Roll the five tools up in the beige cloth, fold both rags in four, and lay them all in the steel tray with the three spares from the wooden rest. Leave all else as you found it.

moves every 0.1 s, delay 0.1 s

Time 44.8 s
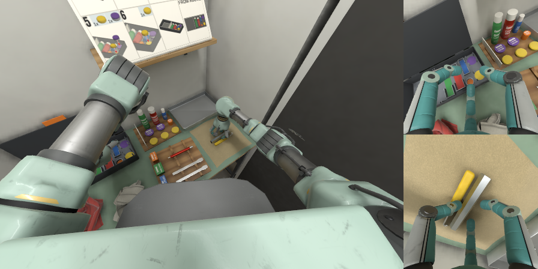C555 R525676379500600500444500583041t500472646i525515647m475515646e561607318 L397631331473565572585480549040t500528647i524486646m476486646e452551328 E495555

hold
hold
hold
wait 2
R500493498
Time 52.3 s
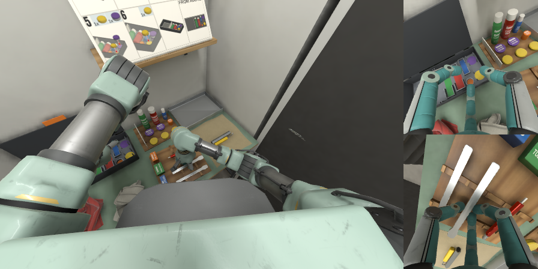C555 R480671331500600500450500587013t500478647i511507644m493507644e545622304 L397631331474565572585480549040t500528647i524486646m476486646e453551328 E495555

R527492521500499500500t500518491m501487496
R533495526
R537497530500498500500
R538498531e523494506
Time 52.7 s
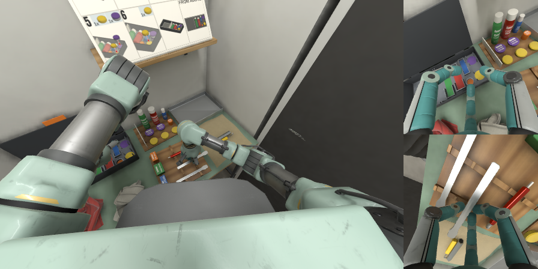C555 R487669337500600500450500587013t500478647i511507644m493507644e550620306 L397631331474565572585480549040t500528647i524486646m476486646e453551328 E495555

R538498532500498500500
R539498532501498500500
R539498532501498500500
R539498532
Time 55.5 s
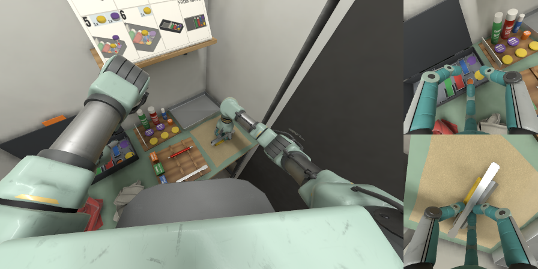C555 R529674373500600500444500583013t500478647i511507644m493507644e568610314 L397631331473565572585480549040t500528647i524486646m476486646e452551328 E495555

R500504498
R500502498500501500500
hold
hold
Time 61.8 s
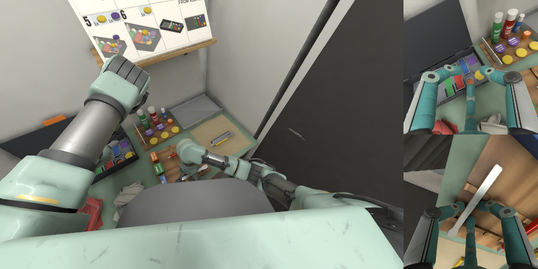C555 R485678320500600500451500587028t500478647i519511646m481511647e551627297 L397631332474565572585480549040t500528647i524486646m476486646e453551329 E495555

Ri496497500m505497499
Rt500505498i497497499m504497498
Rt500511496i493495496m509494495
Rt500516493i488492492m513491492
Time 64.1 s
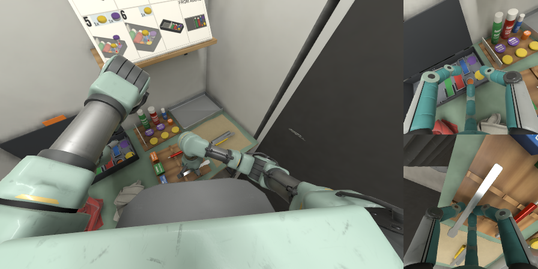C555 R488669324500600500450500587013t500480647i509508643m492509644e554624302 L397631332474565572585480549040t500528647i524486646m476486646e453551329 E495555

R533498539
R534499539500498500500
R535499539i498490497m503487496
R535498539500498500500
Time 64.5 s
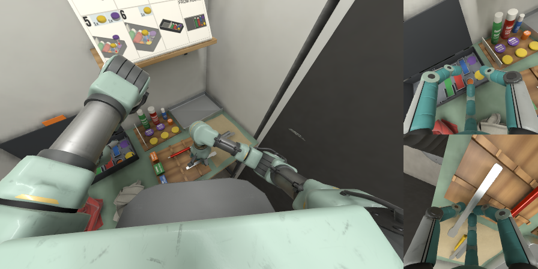C555 R500669338500600500449500586013t500480647i509508644m492509644e562621305 L397631331474565572585480549040t500528647i524486646m476486646e453551328 E495555

R535498540
R534498540501498500500
R534499539501498500500
R534498540501498500500
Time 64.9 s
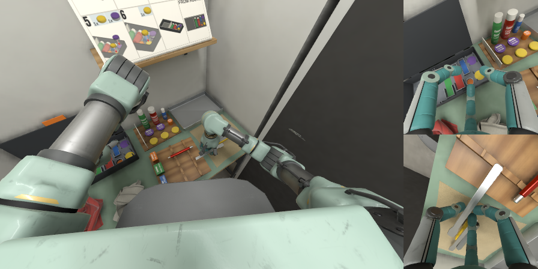C555 R510669349500600500447500585014t500480647i509508644m491508645e566618307 L397631331474565572585480549040t500528647i524486646m476486646e453551328 E495555

R534498539
R534498539500498500500
R531499536i499490497m502487495
R528500532501498500500
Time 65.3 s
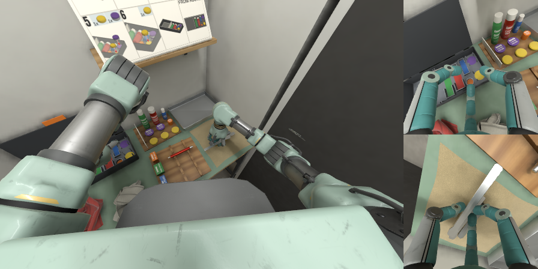C555 R522669364500600500445500584014t500480647i509508644m491508645e569612312 L397631331474565572585480549040t500528647i524486646m476486646e452551328 E495555

R521502524
R515505516
R508507508
R503507503t500518491i500490498m502488496
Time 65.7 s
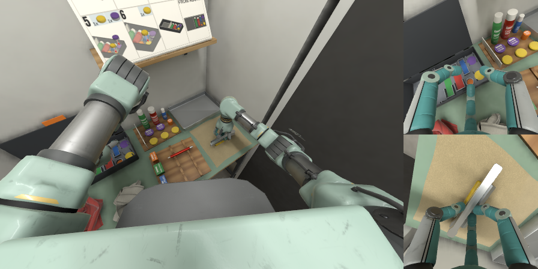C555 R529671372500600500444500583014t500479647i510508644m491508644e569610313 L397631331474565572585480549040t500528647i524486646m476486646e452551328 E495555

R501505500
hold
hold
hold
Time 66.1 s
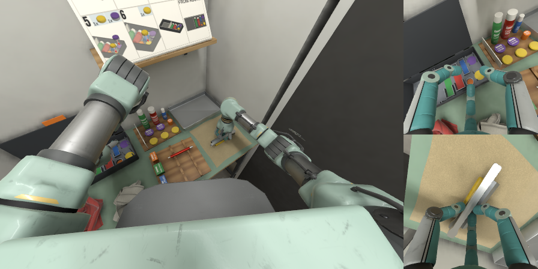C555 R530673373500600501444499583014t500479647i510508644m491508644e569611313 L397631331473565572585480549040t500528647i524486646m476486646e452551328 E495555

hold
hold
hold
R499497498
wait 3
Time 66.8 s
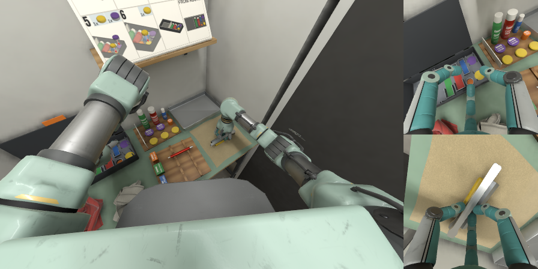C555 R529673373500600501444499583014t500479647i510508644m491508644e569611313 L397631331473565572585480549040t500528647i524486646m476486646e452551328 E495555

R500500499499501500500
R500502499
R500503499500502500500
R500503499t500519491m501488497
hold
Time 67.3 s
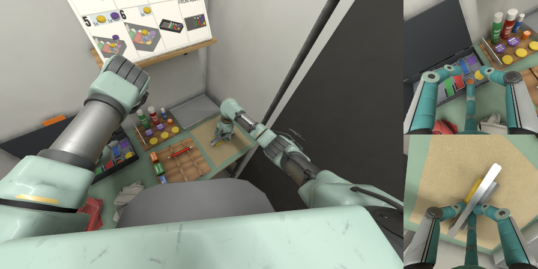C555 R529674373500600500445500584014t500479647i510508644m491508644e568611313 L397631331473565572585480549040t500528647i524486646m476486646e452551328 E495555

R500500499500501500500
hold
hold
hold
R500498498t500510496i499496499m502495498
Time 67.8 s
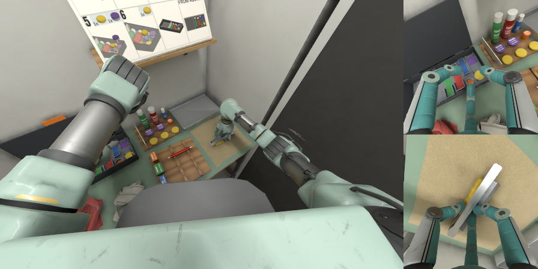C555 R529675373500600500446500584014t500479647i510508644m491508644e568611313 L397631331473565572585480549040t500528647i524486646m476486646e452551328 E495555

Rt500499500i499500500m501500500
Rt500498500i501501500m499501500
Rt500497500i503501500m497501500
Rt500497499i504501500m495501500
Ri505502500m494502500
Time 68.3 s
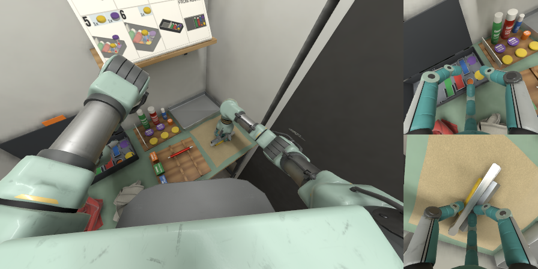C555 R529675373500600500446500584018t500476648i511509644m490509644e568611313 L397631331474565572585480549040t500528647i524486646m476486646e452551328 E495555

Rt500499499i506502501m493502501
Rt500501500i506502502m493502502
Ri505501502
Rt500501500m496501501
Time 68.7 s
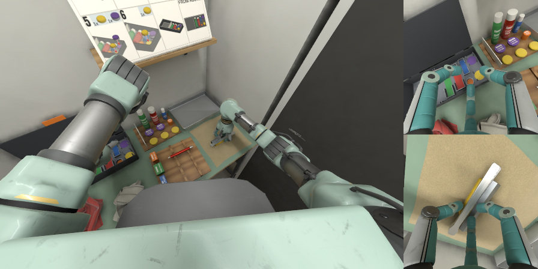C555 R529675373500600500446500584028t500475647i518511645m482511646e568611313 L397631331473565572585480549040t500528647i524486646m476486646e452551328 E495555

Ri502501501
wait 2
R499494499i501500500
R499490499
R496486498
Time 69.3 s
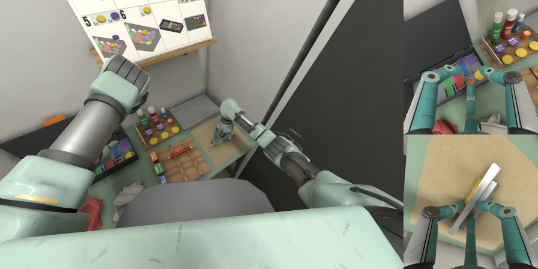C555 R529674373500600500446500584031t500476647i520512646m480512646e568611313 L397631331473565572585480549040t500528647i524486646m476486646e452551328 E495555

R492486496t500498500i502501500m498501500
R482488492
R473491488500501500500e482504501
R463494485
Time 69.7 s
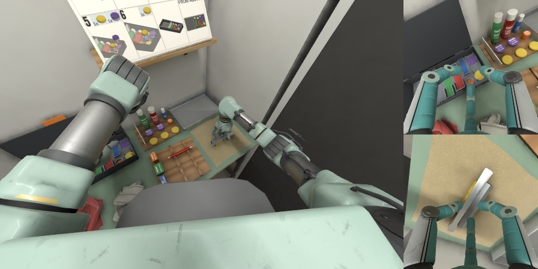C555 R526671372500600500446500584035t500474647i522512646m478513646e568610314 L397631331473565572585480549040t500528647i524486646m476486646e452551328 E495555

R458496483
R454496482500501500500
R453497482
R453497481500502500500
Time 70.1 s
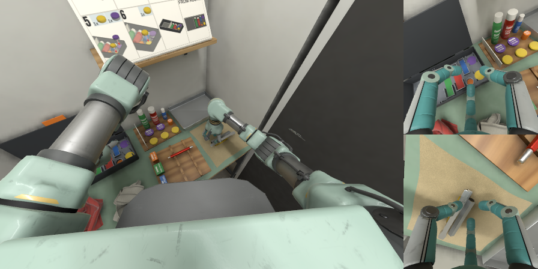C555 R510669366500600500447500585035t500474647i522513647m478513646e558613313 L397631331473565572585480549040t500528647i524486646m476486646e453551328 E495555

R453497481
R453497481
R452497482500501500500
R453496482
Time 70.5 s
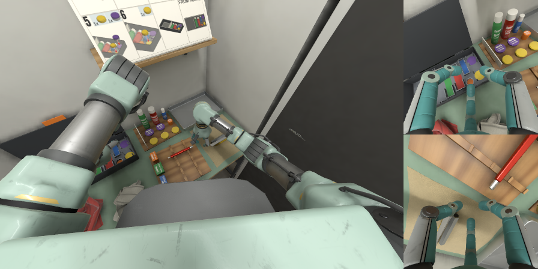C555 R497669361500600500448500586035t500474647i522513647m478513646e550614313 L397631331474565572585480549040t500528647i524486646m476486646e453551328 E495555

R453496482500501500500
R455497482500501500500
R458498483500502500500
R462499485
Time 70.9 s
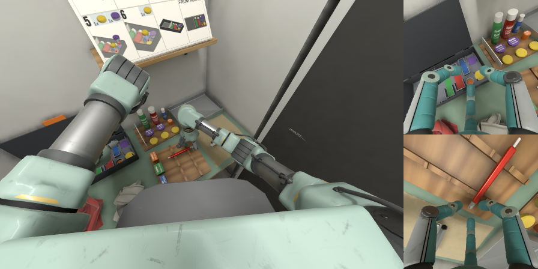C555 R480669355500600500450500586035t500474647i522513647m478513646e536613312 L397631331474565572585480549040t500528647i524486646m476486646e453551328 E495555

R467501486
R473503488
R479505490
R486507493
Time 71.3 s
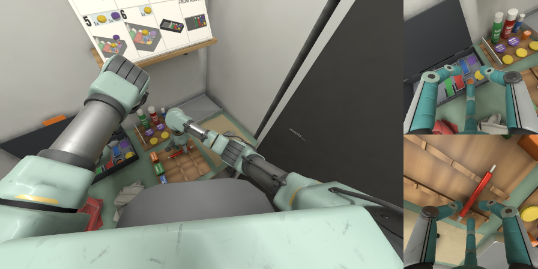C555 R471670352500600500451500587035t500474647i522513647m478513646e529612311 L397631331474565572585480549040t500528647i524486646m476486646e453551328 E495555

R491508495
R496509497
R499510498
R501511499
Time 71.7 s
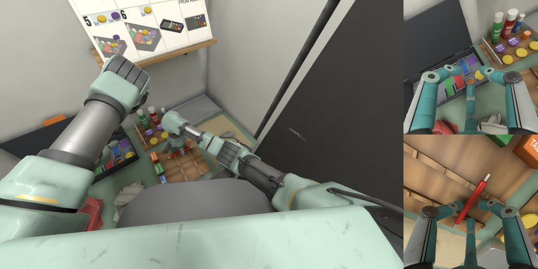C555 R467673351500600500451500587035t500474647i522513647m478513646e525611310 L397631331474565572585480549040t500528647i524486646m476486646e453551328 E495555

R501511499
R501507499
hold
hold
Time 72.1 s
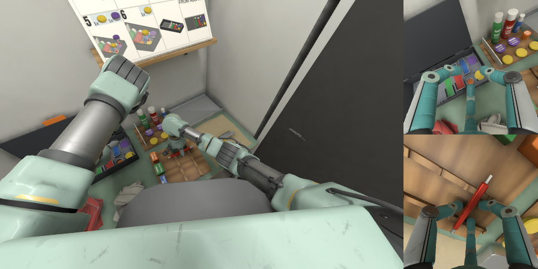C555 R467677351500600500451500587035t500474647i522513647m478513646e524612309 L397631331474565572585480549040t500528647i524486646m476486646e453551328 E495555

hold
hold
hold
R502499499
R503499499
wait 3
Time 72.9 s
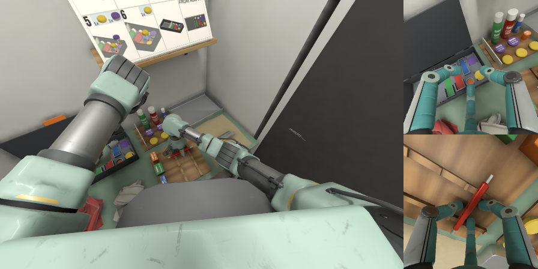C555 R467677351500600500451500587035t500474647i522513647m478513646e524612309 L397631331474565572585480549040t500528647i524486646m476486646e453551328 E495555

Rt500505500i496498500m503498500
hold
Rt500505500i496498500m504497500
Rt500505500i496498500m504498500
Rt500505500i496498500m504498500
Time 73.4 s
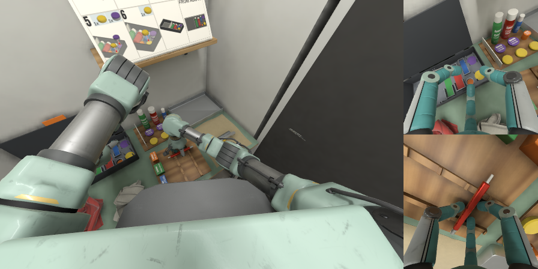C555 R467677351500600500451500587028t500479647i519511647m480512646e524612309 L397631331474565572585480549040t500528647i524486646m476486646e453551328 E495555

Rt500505500i496497500m504498500
Rt500505500i496497500m504497500
Rt500500499i500499500m504497500
Rm504497500
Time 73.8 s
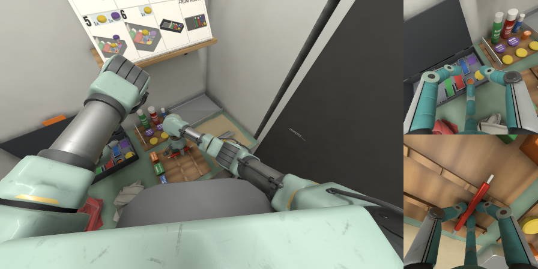C555 R467677351500600500451500587019t500483647i515509647m485510647e524612309 L397631331474565572585480549040t500528647i524486646m476486646e453551328 E495555

Rt500500499m505496499
Ri498499499m501499499
Rt500507497i492495496m506496496
Rt500512495i486492493m511493493
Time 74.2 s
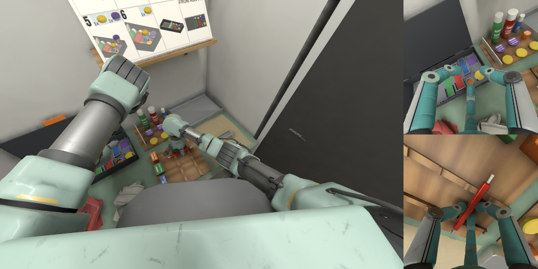C555 R467677351500600500451500587018t500481647i516509647m488508647e524612309 L397631331474565572585480549040t500528647i524486646m476486646e453551328 E495555

Rt500515493i484490491m514490491
Ri489492494
Rt500515493i495492496m507490495
Rt500513494i492492494m509492494
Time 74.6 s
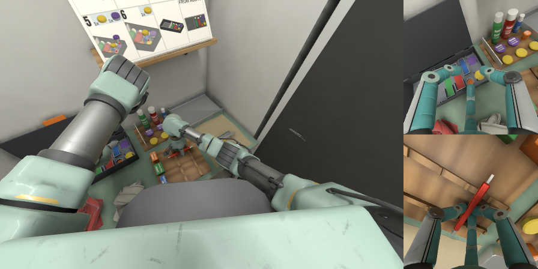C555 R467677351500600500451500587008t500483646i507507643m493507644e524612309 L397631331474565572585480549040t500528647i524486646m476486646e453551328 E495555

hold
hold
R501493499
R502488499
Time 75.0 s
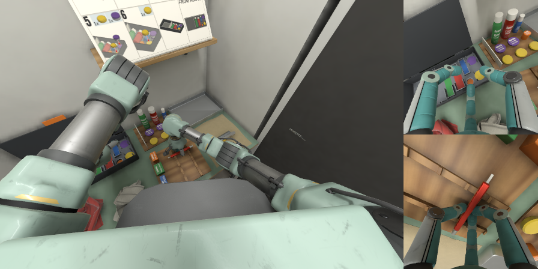C555 R467677351500600500451500587008t500483646i507507643m494507644e524612309 L397631331474565572585480549040t500528647i524486646m476486646e453551328 E495555

R502484499
R502482499
R505483500
R509484502
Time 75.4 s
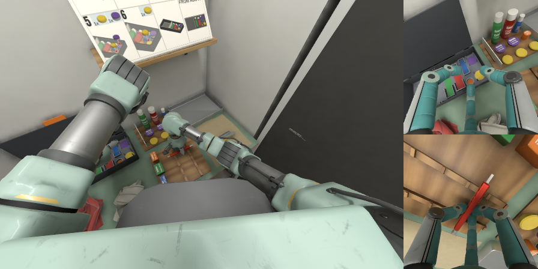C555 R468673351500600500451500587008t500483646i507507643m494507644e525612309 L397631331474565572585480549040t500528647i524486646m476486646e453551328 E495555

R519487505
R528491508500499500500
R537495512
R543497514500498500500
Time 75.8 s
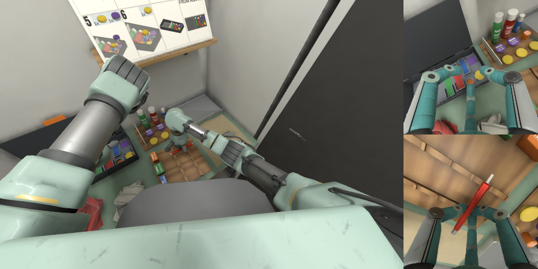C555 R474669353500600500450500587008t500483646i507507643m494507644e532613311 L397631331474565572585480549040t500528647i524486646m476486646e453551328 E495555

R547498516
R548498516500498500500
R548499516
R548498516500498500500
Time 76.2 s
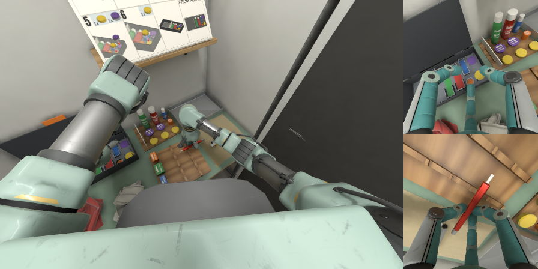C555 R486669358500600500449500586008t500483646i507507643m494507644e541613312 L397631331474565572585480549040t500528647i524486646m476486646e453551328 E495555

R548499516500498500500m508491494
R548498516
R548498516500498500500
R547498516
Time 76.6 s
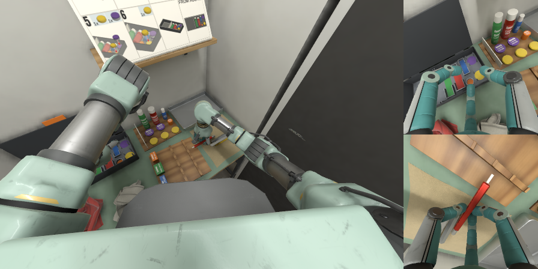C555 R502669363500600500447500585008t500483646i507507643m494507644e552613313 L397631331474565572585480549040t500528647i524486646m476486646e453551328 E495555

R547499516500498500500
R547499516
R544499515500498500500
R539500513
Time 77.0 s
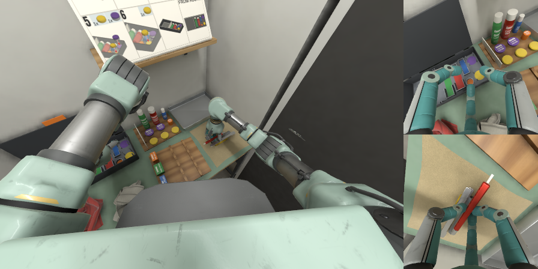C555 R519669369500600500445500584008t500483646i507507643m494507644e564611314 L397631331474565572585480549040t500528647i524486646m476486646e452551328 E495555

R529502509
R521504505501499500500
R511505502
R505506500
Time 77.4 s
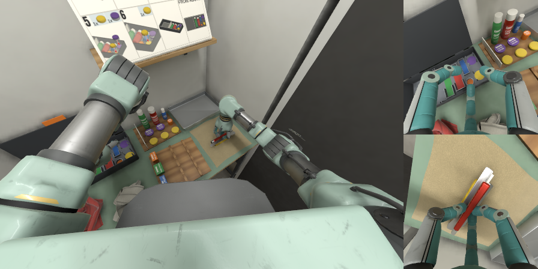C555 R529670373500600500444500583008t500483646i507507643m494507644e568611313 L397631331473565572585480549040t500528647i524486646m476486646e452551328 E495555

R501504500
hold
hold
hold
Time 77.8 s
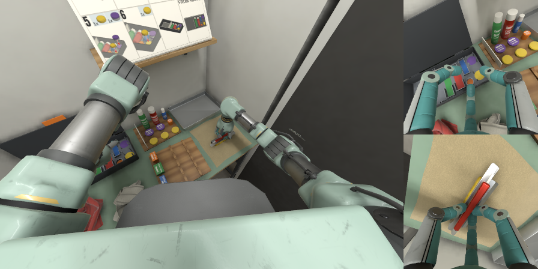C555 R529672373500600500444500583008t500483646i507507643m494507644e568611313 L397631331473565572585480549040t500528647i524486646m476486646e452551328 E495555

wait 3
R498498498
hold
Rm507490494
hold
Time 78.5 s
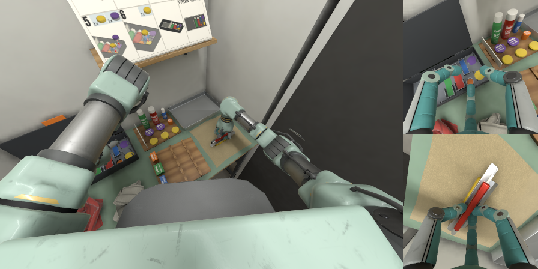C555 R529672373500600500444499583008t500483646i507507643m494507644e568611313 L397631331473565572585480549040t500528647i524486646m476486646e452551328 E495555

Rm509492493
hold
hold
R500500498500501500500
